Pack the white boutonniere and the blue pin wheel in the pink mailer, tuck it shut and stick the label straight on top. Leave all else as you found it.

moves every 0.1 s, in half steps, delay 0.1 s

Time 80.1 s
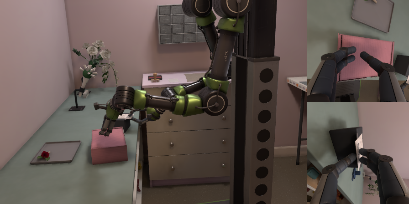C516 R467635657403518518483402503003t500489646i512510647m488509647e595581675 L442621569454586520487471595009t500514645i512488646m488487646e555588550

Ri500498500m500498500
Rt500504497i500496497m500496497
Rt500509495i500493496m500492496
Rt500512494i500490495m500490495
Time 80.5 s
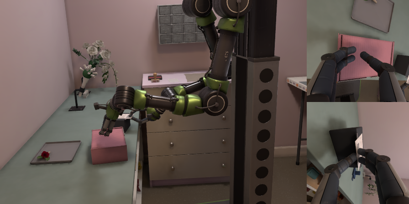C516 R467635657403518518483402503000t500491646i512507647m488507647e595581675 L442621569454586520487471595009t500514645i512488646m488487646e555588550

Ri500491496
hold
Ri500490496m500490495
R503498499
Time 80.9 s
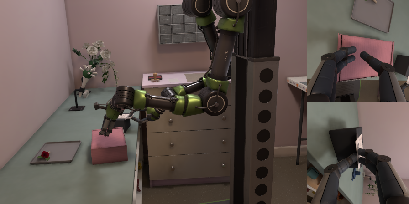C516 R466635657403518518483402503000t500493645i512507646m488507647e595581675 L442621569454586520487471595009t500514645i512488646m488487646e555588550

R504486502
R504472502
R504456502
R504448497i500491496
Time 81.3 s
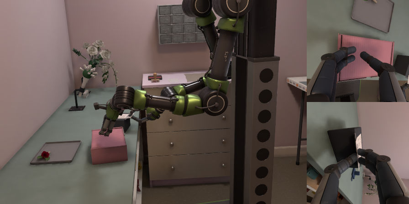C516 R466633657403518518483402503000t500493645i512506646m488506646e595581675 L442621569454586520487471595009t500514645i512488646m488487646e556588550

R502442488499500502500
R497442476
R492444460
R488450446
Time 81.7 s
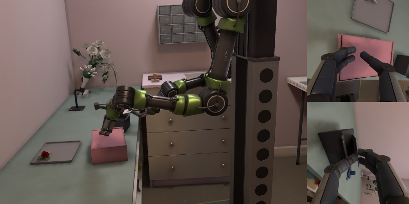C516 R466624655403518518483402503000t500493644i512506646m488506646e595580677 L442621569454586520487471595009t500514645i512488646m488487646e555588550

R486460429
R486472420
R487484423
R489494435
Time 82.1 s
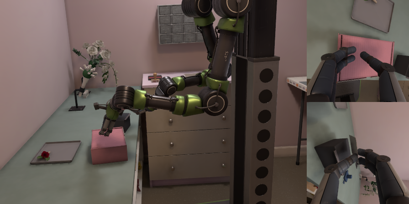C516 R464618645403517518483402503000t500493644i512506646m488506646e589582681 L442621569454586520487471595009t500514645i512488646m488487646e555588550

R493498458
hold
hold
hold
